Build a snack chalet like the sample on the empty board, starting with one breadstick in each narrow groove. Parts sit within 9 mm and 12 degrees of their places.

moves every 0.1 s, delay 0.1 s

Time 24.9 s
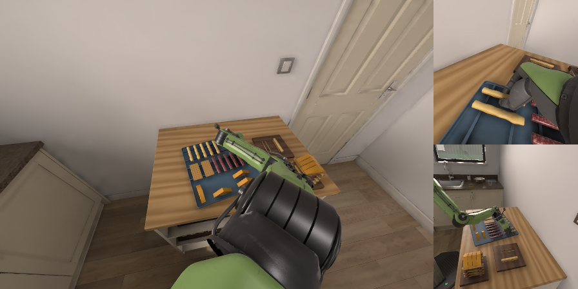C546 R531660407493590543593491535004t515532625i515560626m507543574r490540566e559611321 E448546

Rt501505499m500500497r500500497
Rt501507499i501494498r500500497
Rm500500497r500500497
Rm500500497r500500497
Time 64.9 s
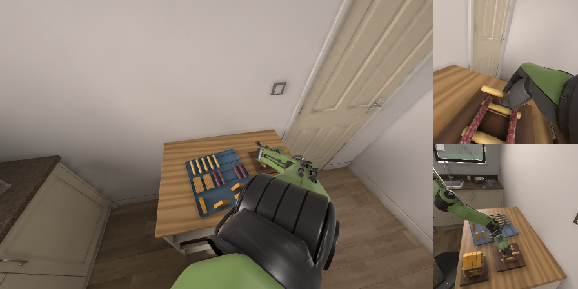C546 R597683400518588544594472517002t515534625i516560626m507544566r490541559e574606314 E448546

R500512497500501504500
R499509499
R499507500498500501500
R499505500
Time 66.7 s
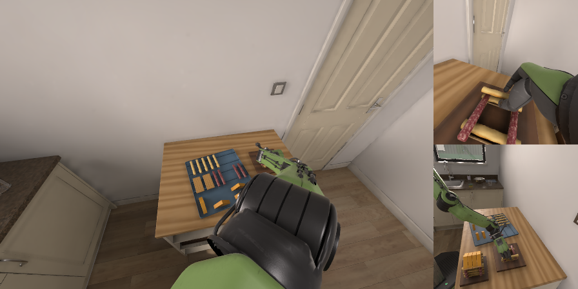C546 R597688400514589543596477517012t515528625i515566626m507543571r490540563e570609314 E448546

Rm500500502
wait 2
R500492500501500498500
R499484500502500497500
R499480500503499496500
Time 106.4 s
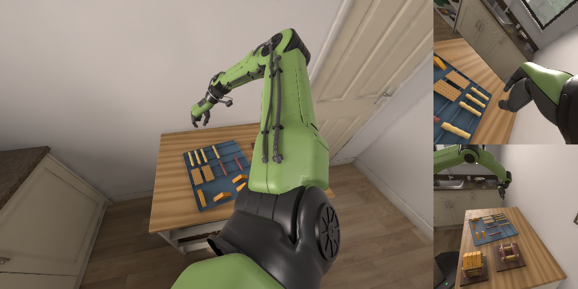C546 R484613390492599515407498464013t515527624i515566625m506544574r490540566e543528344 E448546

R500524501e500523500
R500524500e500523500
R500524500e500524500
R499524500e500523500
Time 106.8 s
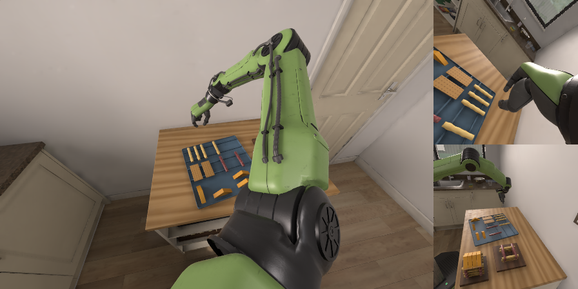C546 R484613390492599515407498464013t515527624i515566625m506544574r490540566e543528344 E448546

R499524500e500523500
R499524500e500523500
R499523501e500523500
R500524501e500523500
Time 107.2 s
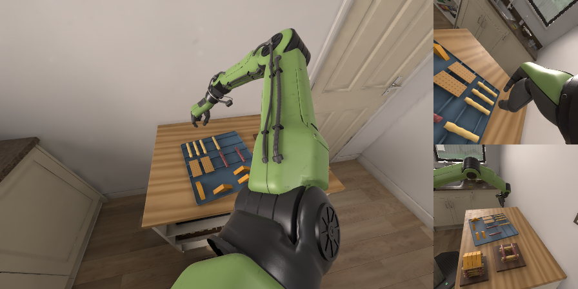C546 R484613390492599515407498464013t515527624i515566625m506544574r490540566e543528344 E448546

R500524500e500523500
R499525500e500524500
R499524500e500523500
R499523500e500523500
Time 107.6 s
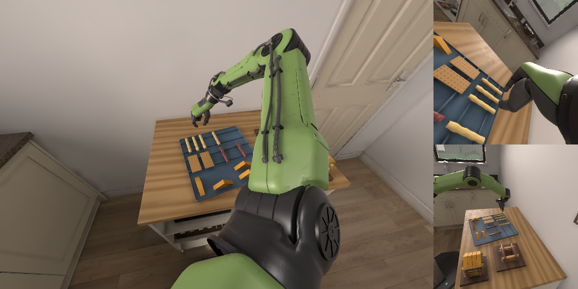C546 R484613390492599515407498464013t515527624i515566625m506544574r490540566e543528344 E448546

R500524500e500523500
R500524501e500523500
R500524501e500523500
R499522500e500523500
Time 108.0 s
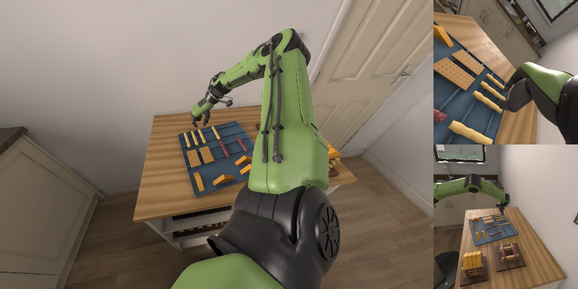C546 R484613390492599515407498464013t515527624i515566625m506544574r490540566e543528344 E448546

R499518500e500522500
R499513500e500517500
R500509500e500511500
Re500505500
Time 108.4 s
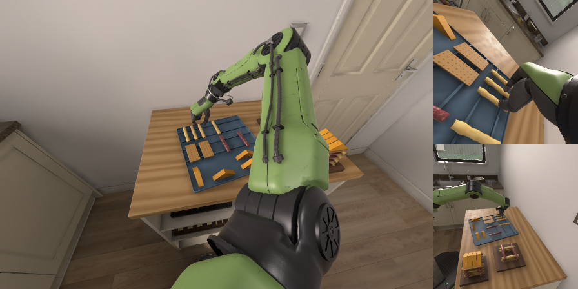C546 R484612390492599514407498463013t515527624i515566625m506544574r490540566e543528344 E448546

R500502499
hold
hold
R500502500
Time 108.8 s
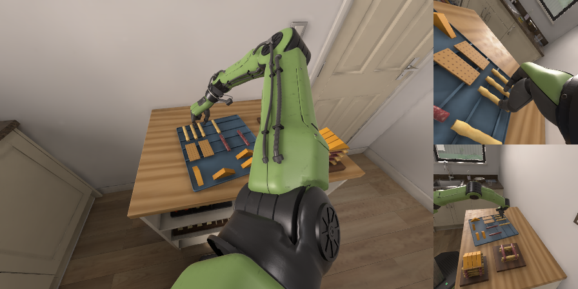C546 R484612390492599514407498463013t515527624i515566625m506544574r490540566e543528344 E448546

R499507500502500501500
R498512499505500501500
R498515499506500501500
R500515499506501501500
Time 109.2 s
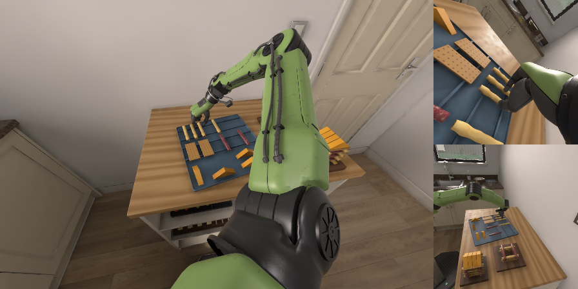C546 R484614390491598517407498463013t515527624i515566625m506544574r490540566e544528344 E448546

R500514499505501501500
R500510499
R500507499502500500500
R500506499502500500500
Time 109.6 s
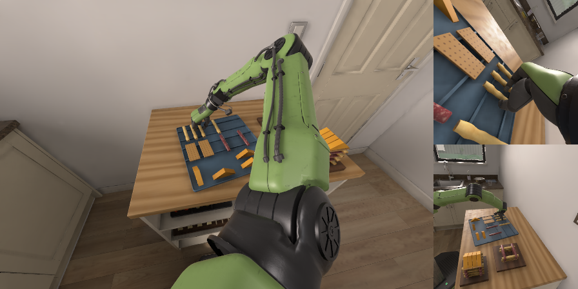C546 R483619390490597524407500464013t515527624i515566625m506544574r490540566e546530344 E448546

R500503499502500500500
hold
hold
Rt500504500i500496500
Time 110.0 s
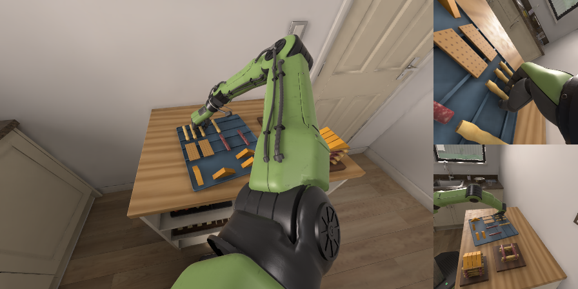C546 R483621390490596526407500464013t515527624i515566625m506544574r490540566e546531344 E448546

Ri500495500
Rt500504500i500495500
Rt500504500i500495500
Ri500496500
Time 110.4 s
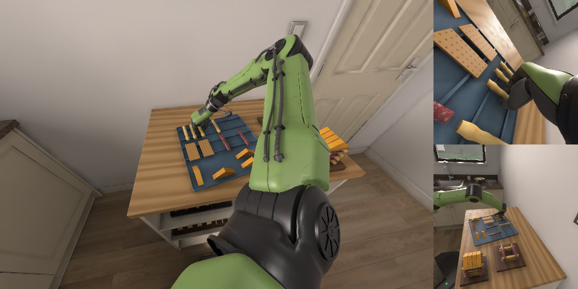C546 R484621390490596526407500464006t515531624i516562626m506544574r490540566e546531344 E448546

Rt500499500i500498500
Rt500504499i501495498m500500499r500500499
R500500500i501494498m500500497r500500497
Rt501507498i501494498
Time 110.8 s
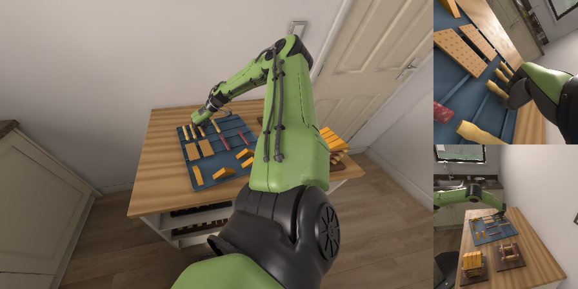C546 R483621390490596526407500464005t515532624i516559625m506544573r490540565e546531344 E448546

Rm500500497r500500497
Rm500500497r500500497
Rm500500497
Rm500500497r500501498
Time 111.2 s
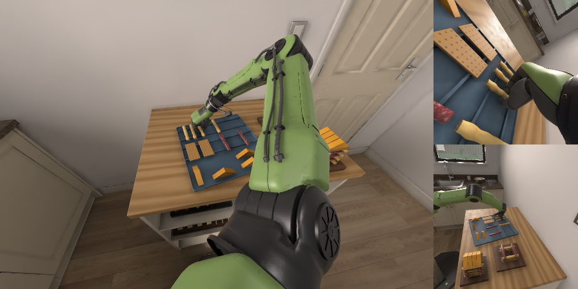C546 R483621390490596526407500464004t515532624i516559625m506544569r490540561e546531344 E448546

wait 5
R500498500
R500492500e501492500
R500485500e501484500
R500478499e501479500
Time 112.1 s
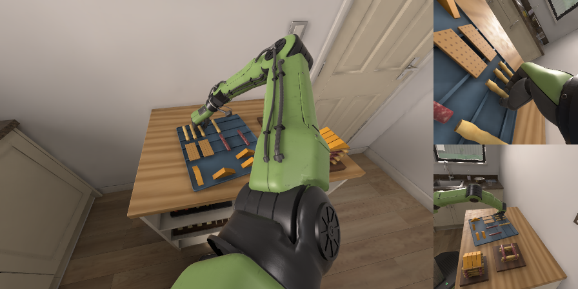C546 R483620390490596526407500464004t515532624i516559625m506544567r490541559e546531344 E448546

R501473498e501477500
R501471499e501476500
R501474500e501476500
R501476499e500477500
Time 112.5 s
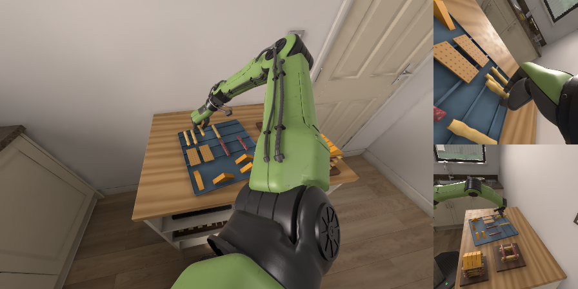C546 R483620390490596526407500464004t515532624i516559625m506544567r490541559e546531344 E448546

R500476499e500477500
R500475498e500477500
R500476498e501477500
R501476499e501477500
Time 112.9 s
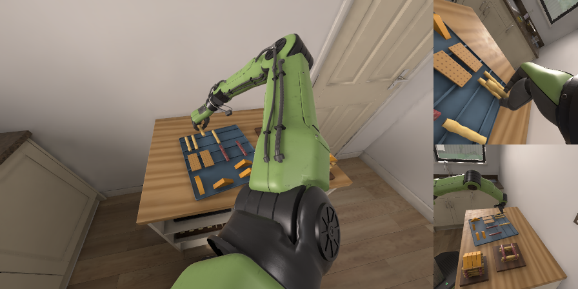C546 R483620390490596526407500464004t515532624i516559625m506544567r490541559e546531344 E448546

R501479499e501478500
R501486499e501483500
R500494499
hold
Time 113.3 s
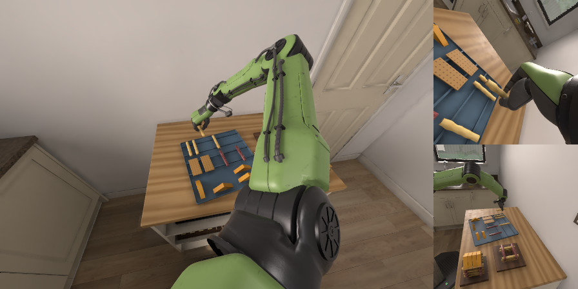C546 R484621390490596526407500464004t515532624i516559625m506544567r490541559e546531344 E448546

hold
R509499502497502504500
R520499503493503507500
R533501504491504510500
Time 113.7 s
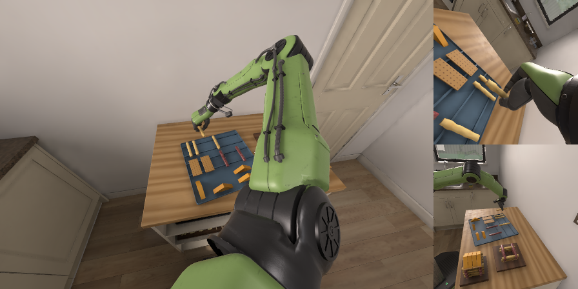C546 R485621390489596525406498465004t515532624i516559625m506544567r490541559e548532344 E448546

R542503505489504512500
R549505506489504513500
R554507505490503511500
R555507505492501507500
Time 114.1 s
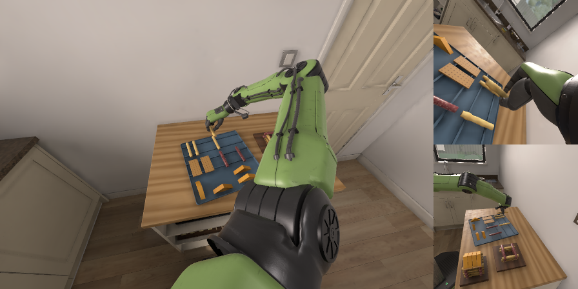C546 R500623391474596512406478472004t515532624i516559625m506544567r490541559e562544341 E448546

R555506505495500502500
R554506505497499498500
R554505504499499495500
R554505503501499494500
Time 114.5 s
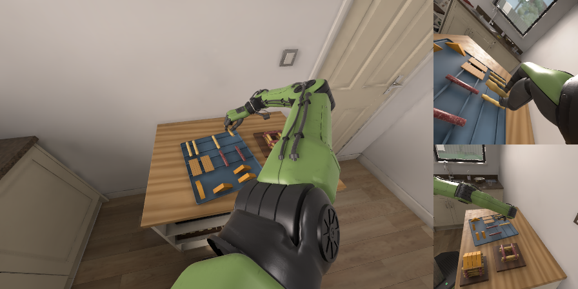C546 R523625393468595504408470475004t515532624i516559625m506544567r490541559e569553338 E448546

R554505504503499493500
R554506504504500492500
R554506504505501491500
R553506504506502491500
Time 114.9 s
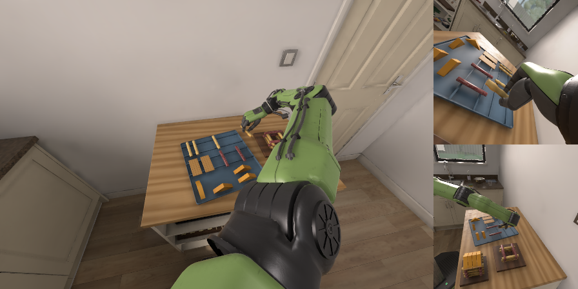C546 R546627395476597507406479474004t515532624i516559625m506544567r490541559e571556337 E448546

R552505503508502491500
R549505503508503492500
R545505502508504494500
R536504501508504496500
